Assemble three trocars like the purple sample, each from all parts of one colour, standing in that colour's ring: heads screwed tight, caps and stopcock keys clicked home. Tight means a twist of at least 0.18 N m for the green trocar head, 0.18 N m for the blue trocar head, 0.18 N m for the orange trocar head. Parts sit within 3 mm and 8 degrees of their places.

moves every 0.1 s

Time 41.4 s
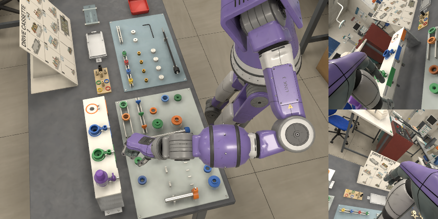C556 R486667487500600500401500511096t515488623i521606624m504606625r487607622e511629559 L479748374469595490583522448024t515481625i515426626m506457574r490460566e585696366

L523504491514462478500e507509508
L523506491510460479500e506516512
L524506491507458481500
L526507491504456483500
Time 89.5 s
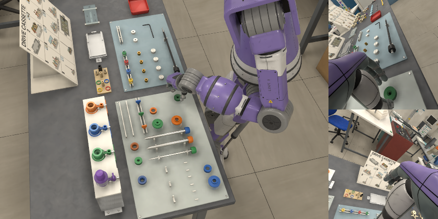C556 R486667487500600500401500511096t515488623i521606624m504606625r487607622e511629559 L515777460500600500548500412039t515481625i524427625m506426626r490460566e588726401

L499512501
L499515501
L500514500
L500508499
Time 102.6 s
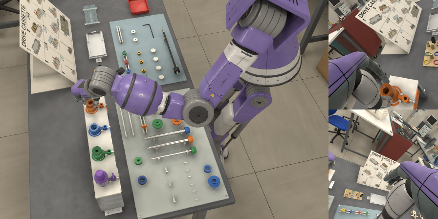C556 R486667487500600500401500511096t515488623i521606624m504606625r487607622e511629559 L437746427500600500585500448023t515474625i524436625m507437626r490457556e526717400

hold
hold
L499501500
L498502500
L498505500
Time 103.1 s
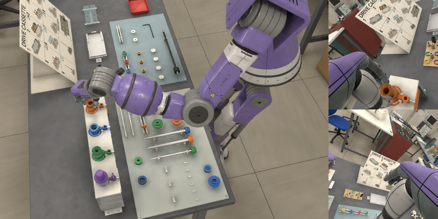C556 R486667487500600500401500511096t515488623i521606624m504606625r487607622e511629559 L437746426500600500585500448023t515474625i524436625m507437626r490457556e526717400

L499506500
L500505500
hold
hold
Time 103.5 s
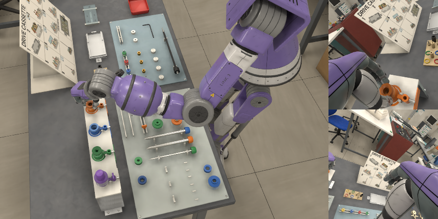C556 R486667487500600500401500511096t515488623i521606624m504606625r487607622e511629559 L436748427500600500585500448024t515475625i524435625m507437626r490457556e526717401

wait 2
Lt500496499i499502499m500502499
Lt500501500i500501500m500501500
Li500499500m500499500
Lt500501500i500498500m500498500
Lt500502500i500497500m500497500
Lt500503500i500497500m500497500
Lt500506500i500493500m500490500r500501503
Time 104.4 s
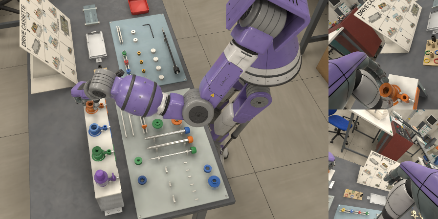C556 R486667487500600500401500511096t515488623i521606624m504606625r487607622e511629559 L436748426500600500585500448030t515478625i524432625m507434626r490457556e527717401

Lt500503500m500492500r500502506
Lr500502507
Lr500501505
Lr500501503
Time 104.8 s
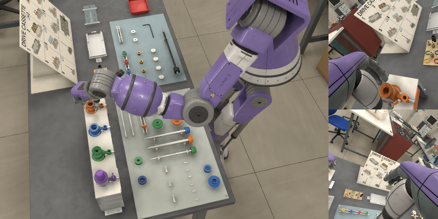C556 R486667487500600500401500511096t515488623i521606624m504606625r487607622e511629559 L436748426500600500585500448040t515481625i524427625m507426626r490459564e527717401

Lr500500502
L504493499
L511482498r500500501
L528478494
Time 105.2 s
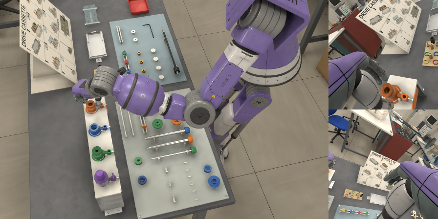C556 R486667487500600500401500511096t515488623i521606624m504606625r487607622e511629559 L439744426499600500585501448040t515481625i524427625m507426626r490460566e527717399

L548484490
L560496482e551511476
L560505474500500499500e557508476
L552514462e557502476
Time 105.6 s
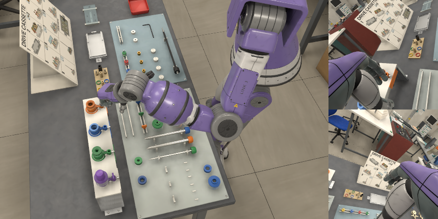C556 R486667487500600500401500511096t515488623i521606624m504606625r487607622e511629559 L463743418499600500585501448040t515481625i524426625m507426626r490460566e546721390

L539521452e550497478
L529525445e541494482
L524527442
L521528440
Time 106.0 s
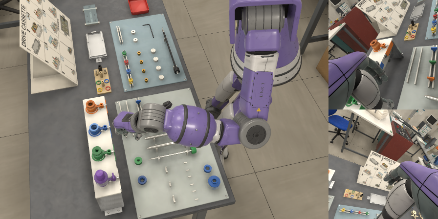C556 R486667487500600500401500511096t515488623i521606624m504606625r487607622e511630559 L475753395500600500585500448040t515481625i524426625m507426626r490460566e564719383

L521529440
L519534444
L517541451
L512544465
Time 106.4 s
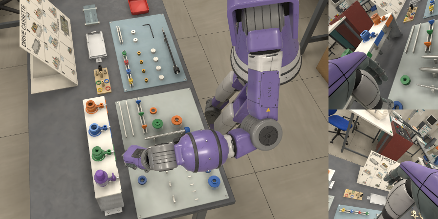C556 R486667487500600500401500511096t515488623i521606624m504606625r487607622e511630559 L482767374500600501585500448040t515481625i524426625m507426626r490460566e571716379

L506540482
L502529494
hold
L500503500
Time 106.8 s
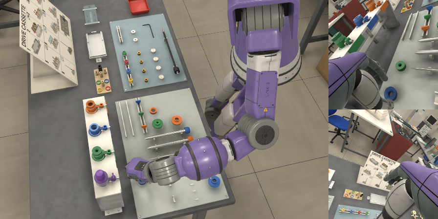C556 R486667487500600500401500511096t515488623i521606624m504606625r487607622e511630559 L483777371500600500585500448040t515481625i524426625m507426626r490460566e569718381

hold
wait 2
L500506500
L500513500
L500516501
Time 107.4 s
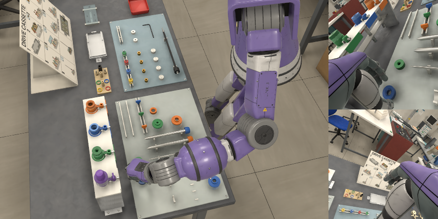C556 R486667487500600500401500511096t515488623i521606624m504606625r487607622e511630559 L483780371500600500585500448040t515481625i524426625m507426626r490460566e569718382

L499513501
L500508500
hold
hold
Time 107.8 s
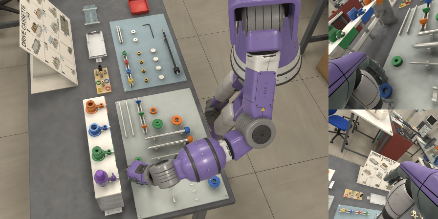C556 R486667487500600500401500511096t515488623i521606624m504606625r487607622e511629559 L483783371500600500585500448039t515480624i524426625m507426626r490460566e568719383

hold
Lt500500499
Lm499500499
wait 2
Lt500498500i500503500m500502500
Lt500496501i500505500m500504501
hold
Lt500496500i500505500m500504500
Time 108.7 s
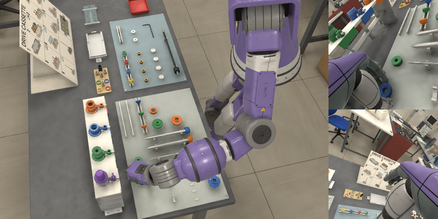C556 R486667487500600500401500511096t515488623i521606624m504606625r487607622e511630559 L483783371500600500585500448033t515478625i524431625m506430626r490460566e568719383

Lt500494500i500505500m501505500
Lt500494500i500505500m501505500
Lt500495500i500505500m500505500
Lt500499500i500505500m500501500
Lt500495499i499501500m500502499
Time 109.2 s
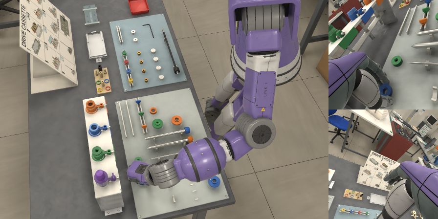C556 R486667487500600500401500511096t515488623i521606624m504606625r487607622e511630559 L483783371500600500585500448024t515475625i524437626m506434626r490460566e568719383

Lt501490497i499502498m500504498r500500498
L500499500t501487497i499503498m500505498r500500497
L499492500i499505498r500500497
L499481501m499506498r500500497
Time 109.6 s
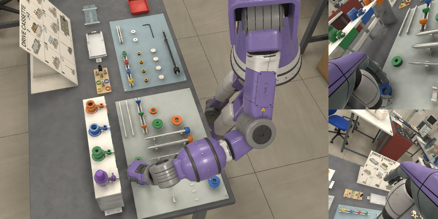C556 R486667487500600500401500511096t515488623i521606624m504606625r487607622e511630559 L483782371500600500585500448023t515473624i524436625m507434625r490460563e568719383

L498466504r500500497e507495495
L496456510r500500497
L491450520
L487452529r500499497
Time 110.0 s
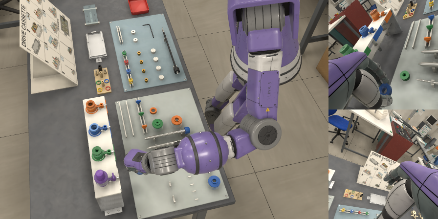C556 R486667487500600500401500511096t515488623i521606624m504606625r487607622e511629559 L481766375500600500585500448023t515473624i524436625m506434625r490460560e571716380

L482455538
L479461542
L472466542t500490497r500499498
L464471538e460501505
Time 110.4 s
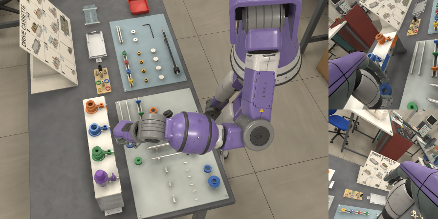C556 R486667487500600500401500511096t515488623i521606624m504606625r487607622e511629559 L472749391500600500585500448023t515473624i524436625m506434625r490458557e563715379

L454480531e450500510
L447489523e446498514
L446497517
L453503512
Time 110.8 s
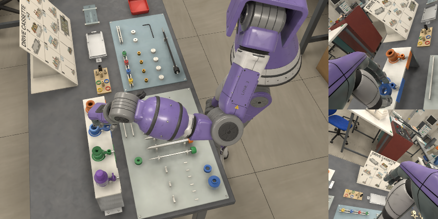C556 R486667487500600500401500511096t515488623i521606624m504606625r487607622e511629559 L452743402501600500585499448023t515473624i524436625m506434625r490458556e542714383

L466507507
L481509504
L492508501
hold
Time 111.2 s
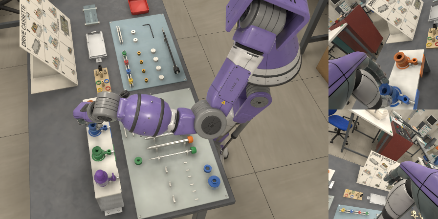C556 R486667487500600500401500511096t515488623i521606624m504606625r487607622e511629559 L442746404501600500585500448023t515473624i524436625m506434625r490458556e533713388

hold
Lt499490498r500499500
hold
hold
